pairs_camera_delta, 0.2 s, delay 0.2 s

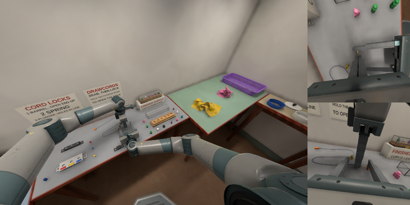R -231 185 836, -43 -38 82, 89 -32 32, 75. L -233 191 840, 0 74 67, 44 60 -67, 2. Base. Camera 732, 0 -74 -67

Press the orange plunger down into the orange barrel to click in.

R: position x=+2 y=+6 z=+3 rotation rx=-2.2 ry=+0.0 rz=+0.6 grip=+1 | L: position x=+0 y=-1 z=+0 grip=-2 | base forward=+0 left=+0 turn_left=+0.0
